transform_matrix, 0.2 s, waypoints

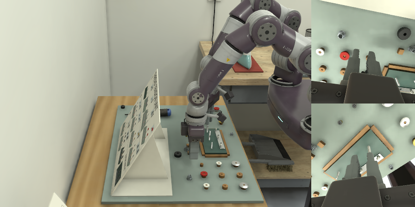R 394 -39 91, 0 0 -100, -54 -84 0, 17. L 468 177 78, 1 0 -100, 0 -100 0, 17. Base. Camera 604 1219 781, -1 -90 -44, -100 1 0
right matrix: 0.842 -0.539 0.002 0.394 -0.539 -0.842 0.001 -0.039 0.001 -0.002 -1.000 0.091; gripper: 0.017
left matrix: 1.000 0.003 0.007 0.468 0.003 -1.000 0.005 0.177 0.007 -0.005 -1.000 0.078; gripper: 0.017
base: 0.000 0.000 0.000

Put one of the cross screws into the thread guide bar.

right matrix: 0.990 -0.141 0.000 0.414 -0.141 -0.990 0.001 -0.052 0.000 -0.001 -1.000 0.086
left matrix: 1.000 0.003 0.006 0.468 0.003 -1.000 0.006 0.177 0.006 -0.006 -1.000 0.078
